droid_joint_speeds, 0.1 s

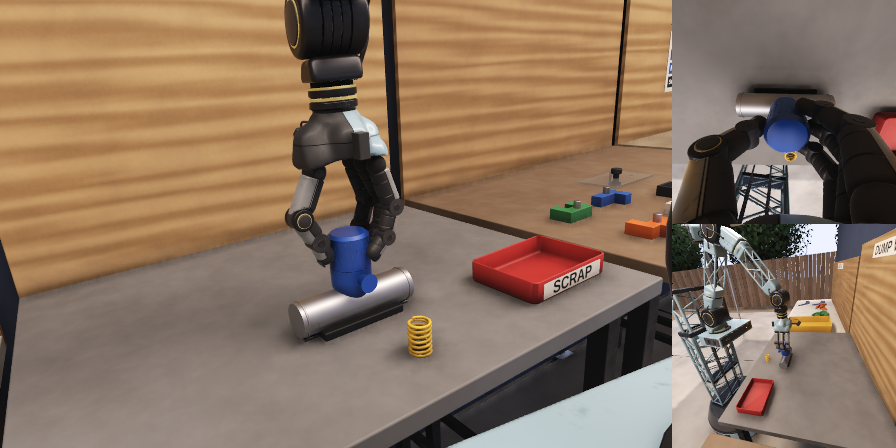R joints -2 20 -3 123 1 37 80, 586 -6 115, 0 -1 -100, 14 -99 1, 50, tips 0 -34 176, 30 23 177, 0 39 178, -30 23 177. Torso joints 495. Camera 28 210 329, 90 -33 -30, -37 -93 -9

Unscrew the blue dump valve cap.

[0.57, 0.00, 0.65, 0.02, -0.36, -0.02, -1.40, 0.77, 0.000, 0.000, 0.000, 0.000, 0.000, 0.000, 0.000, 0.000, 0.000, 0.000, 0.000, 0.000, 0.004]
